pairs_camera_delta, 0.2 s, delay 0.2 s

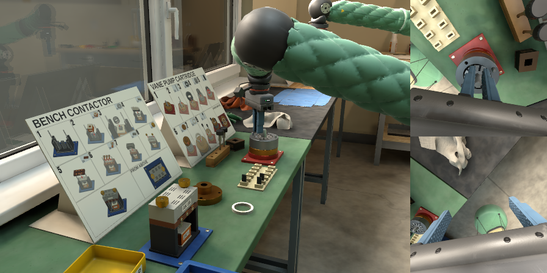R 440 -288 1544, 1 96 29, 87 -15 47, 110. L 175 -26 1293, 1 95 30, -36 -27 89, 14. Camera 474, -1 -95 -30

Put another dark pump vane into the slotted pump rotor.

R: position x=+1 y=-1 z=-1 | L: position x=-4 y=-1 z=-83 rotation rx=+0.2 ry=+16.0 rz=+5.1
